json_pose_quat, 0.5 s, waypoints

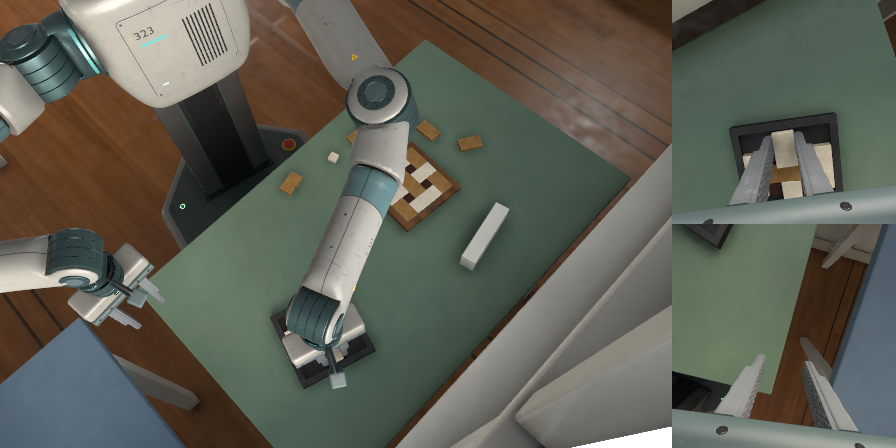R 464 -318 110, 0 0 -100, 32 -95 0, 51. L 710 -70 39, 1 0 -100, -10 -100 0, 28. Base. Camera 951 -110 1096, -40 16 -90, 54 84 -8
{"right": {"position": [0.464, -0.318, 0.110], "rotation": [0.001, 0.987, 0.160, 0.002], "gripper": 0.051}, "left": {"position": [0.710, -0.070, 0.039], "rotation": [0.002, -0.999, 0.048, -0.003], "gripper": 0.028}, "base": [0.000, 0.000, 0.000]}

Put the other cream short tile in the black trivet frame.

{"left": {"position": [0.708, -0.070, 0.033], "rotation": [-0.002, -0.999, 0.052, -0.002], "gripper": 0.023}}
